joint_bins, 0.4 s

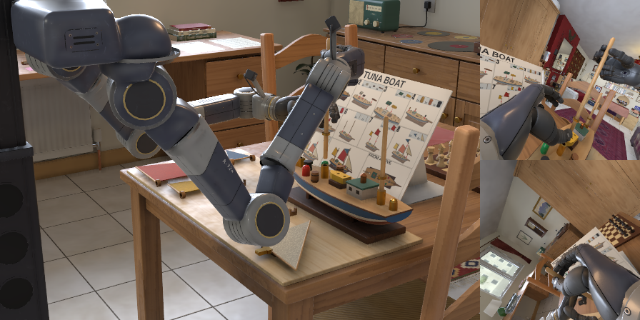R joints 18 42 -27 93 58 -46 64, 615 -22 372, 19 98 -2, 98 -19 -1, 5, tips 15 35 124, 23 56 125, 6 56 125, -10 43 56, -22 42 51. L joints 13 46 -17 48 100 -69 -26, 632 32 199, -18 -93 -31, -87 30 -39, 56, tips 15 -11 124, 24 -82 125, 7 -83 125, -10 -40 66, -22 -39 60. Torso joints 522. Base. Camera -359 -1230 651, 50 81 -32, 85 -52 -1

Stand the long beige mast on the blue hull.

128 126 128 128 130 130 124 0 128 128 128 128 128 128 128 128 128 128 128 128 128 128 128 131 132 130 135 121 125 81 149 128 128 128 128 128 128 128 128 128 128 128 128 128 128 128 128 128 128 128
